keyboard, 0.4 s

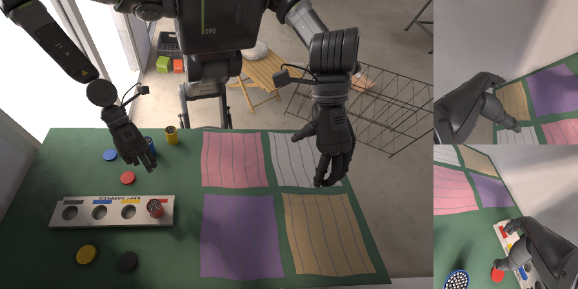R -194 574 323, 0 100 -1, 63 -1 -78, 70, tips 15 4 125, 24 89 126, 6 89 125, -10 40 66, -21 39 59. L 228 393 229, 0 100 0, -26 0 97, 96, tips 15 12 123, 21 -106 124, 4 -106 125, -13 -107 122, -28 -104 102. Base. Camera 1529, 5 83 55, 100 -6 0

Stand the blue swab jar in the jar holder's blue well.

R> a21 f6 w70 q12
